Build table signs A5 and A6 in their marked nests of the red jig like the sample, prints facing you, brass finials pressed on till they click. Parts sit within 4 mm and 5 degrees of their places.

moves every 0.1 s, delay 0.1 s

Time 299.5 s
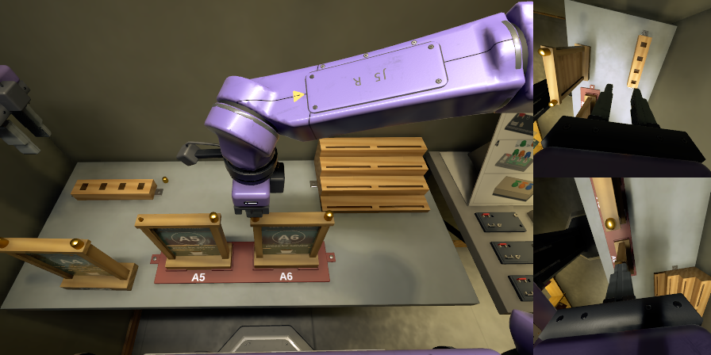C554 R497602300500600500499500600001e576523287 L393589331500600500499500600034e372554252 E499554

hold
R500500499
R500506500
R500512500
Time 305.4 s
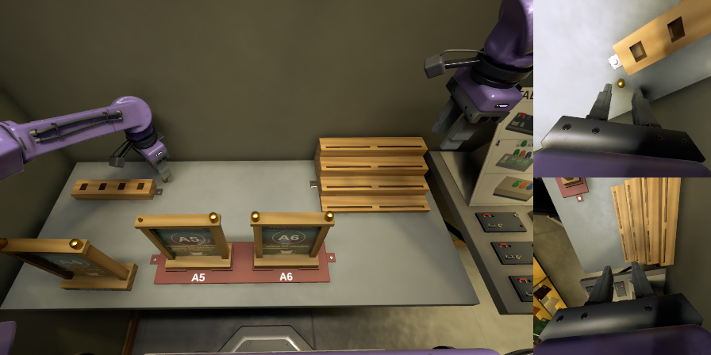C554 R587589333500600500499500600034e623537257 L425652360500600500423500563037e396563289 E499554

L502525499
L501518500
L500511500
hold
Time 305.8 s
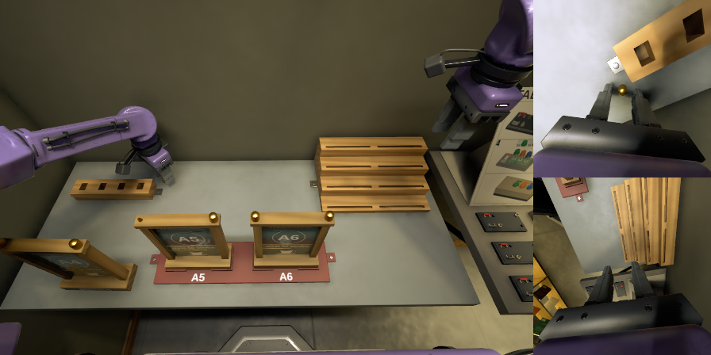C554 R587589333500600500499500600034e623537257 L426659360500600500423500563037e397567290 E499554

L500502500
hold
L500500500500500499463
hold
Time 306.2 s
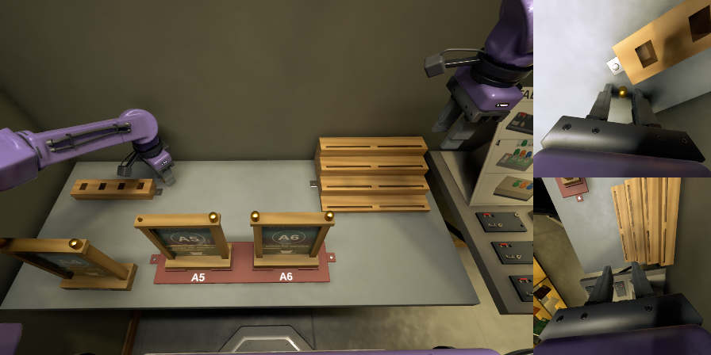C554 R586589333500600500499500600034e623537257 L426661360500600500423500563037e398568290 E499554

hold
hold
hold
hold
L501486497500502500500
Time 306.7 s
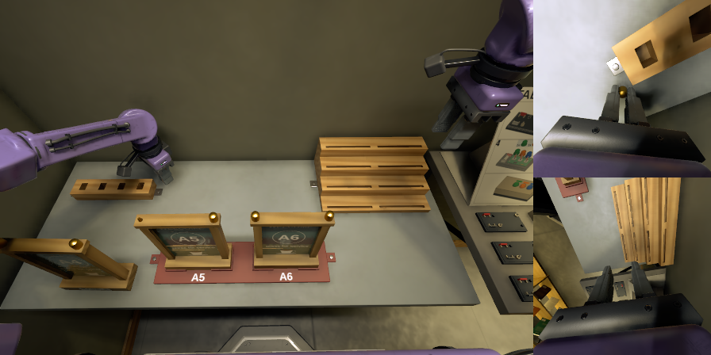C554 R586589333500600500499500600034e623537257 L426661360501600500423501563015e397568290 E499554

L503471491500504500500
L508456479500509500500
L513448465500513500500e474472474
L517445455500518500500
